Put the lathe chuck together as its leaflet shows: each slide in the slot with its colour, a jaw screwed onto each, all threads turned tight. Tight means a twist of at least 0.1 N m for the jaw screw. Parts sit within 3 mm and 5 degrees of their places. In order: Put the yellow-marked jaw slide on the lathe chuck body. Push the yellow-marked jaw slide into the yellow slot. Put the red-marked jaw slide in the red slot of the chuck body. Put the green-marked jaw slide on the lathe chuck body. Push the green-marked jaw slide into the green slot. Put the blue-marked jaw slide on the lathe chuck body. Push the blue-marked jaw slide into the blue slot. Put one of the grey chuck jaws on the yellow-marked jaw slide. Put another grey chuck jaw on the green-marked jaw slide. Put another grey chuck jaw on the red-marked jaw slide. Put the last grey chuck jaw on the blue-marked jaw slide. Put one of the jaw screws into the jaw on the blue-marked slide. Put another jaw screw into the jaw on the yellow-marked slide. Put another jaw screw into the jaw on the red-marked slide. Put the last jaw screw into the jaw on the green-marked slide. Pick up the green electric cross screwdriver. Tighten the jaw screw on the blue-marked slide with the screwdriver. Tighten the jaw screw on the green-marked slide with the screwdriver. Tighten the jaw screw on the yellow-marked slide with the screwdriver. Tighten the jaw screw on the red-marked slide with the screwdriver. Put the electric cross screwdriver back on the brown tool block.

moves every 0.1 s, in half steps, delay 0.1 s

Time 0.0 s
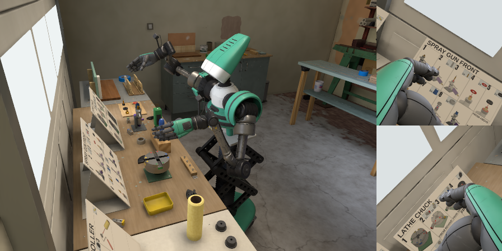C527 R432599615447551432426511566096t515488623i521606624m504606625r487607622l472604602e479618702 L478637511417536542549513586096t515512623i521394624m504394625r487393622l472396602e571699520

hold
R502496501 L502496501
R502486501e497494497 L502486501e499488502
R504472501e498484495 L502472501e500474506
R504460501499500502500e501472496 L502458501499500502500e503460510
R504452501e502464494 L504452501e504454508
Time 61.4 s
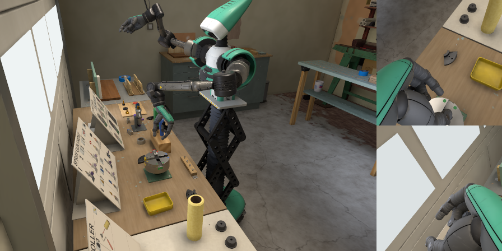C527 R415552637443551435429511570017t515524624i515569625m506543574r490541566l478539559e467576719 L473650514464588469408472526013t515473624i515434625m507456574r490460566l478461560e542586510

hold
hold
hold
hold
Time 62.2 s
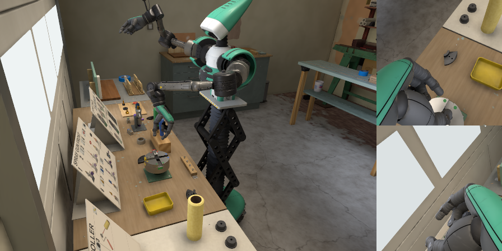C527 R414556638446553435428511568017t515524624i515569625m506543574r490541566l478539559e468576720 L473649514464588469408472526013t515473624i515434625m507456574r490460566l478461560e542586510

R490590528510478489500
R489608530515474488500
R489618530517472487500
R489624532517472487500
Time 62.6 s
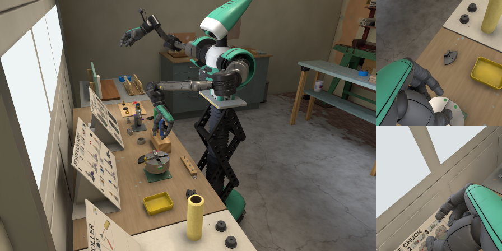C527 R412576644461562432418511557017t515524624i515569625m506543574r490541566l478539559e475584731 L473649515464588469408472526013t515473624i515434625m507456574r490460566l478461560e542586510

R487624531517472487500
R486624533518470489500
R488624534520470490500
R489624532520472490500
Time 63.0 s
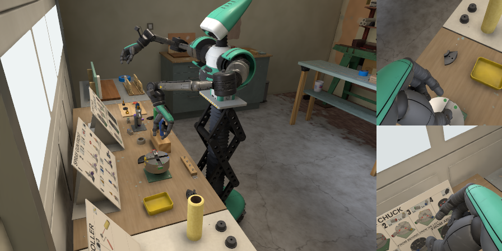C527 R410602650481574435409512540017t515524624i515569625m506543574r490541566l478539559e485588741 L473649515464588469408472526013t515473624i515434625m507456574r490460566l478461560e542586510

R489624530520472492500
R488624530521472495500
R487624531521472495500
R489624530523472495500
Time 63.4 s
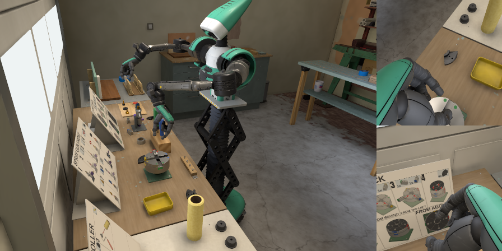C527 R408629657498583445403512522017t515524624i515569625m506543574r490541566l478539559e489591743 L473649515464588469408472526013t515473624i515434625m507456574r490460566l478461560e542586510

R489626530522472497500
R490626528522470499500
R489624530522472499500e482520485
R492622529523472502500
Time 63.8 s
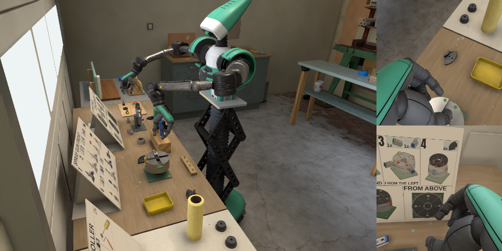C527 R406655663510591459401513503017t515524624i515569625m506543574r490541566l478539559e488595742 L473649515464588469408472526013t515473624i515434625m507456574r490460566l478461560e542586510

R490618528523472502500
R493612525520474503500
R495596521516478503500
R496574518514484503500
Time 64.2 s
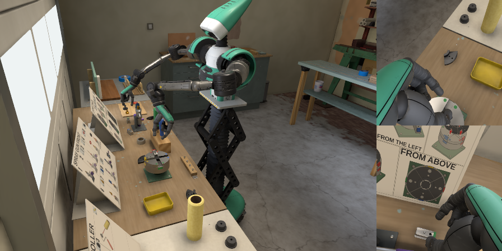C527 R405680669516596475402513486017t515524624i515569625m506543574r490541566l478539559e483601737 L473649515464588469408472526013t515473624i515434625m507456574r490460566l478461560e542586510

R497556514512488502500
R497530508
R499510504501498503500
hold
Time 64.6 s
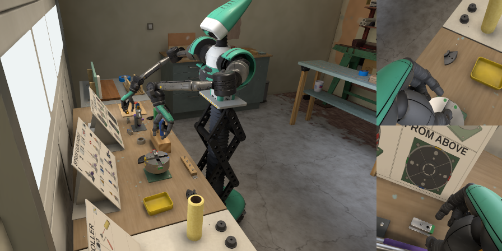C527 R404690672516597482403513479017t515524624i515569625m506543574r490541566l478539559e481605734 L473649515464588469408472526013t515473624i515434625m507456574r490460566l478461560e542586510

hold
R496512494500498500500
R491528488500494500500
R490538486501492498500
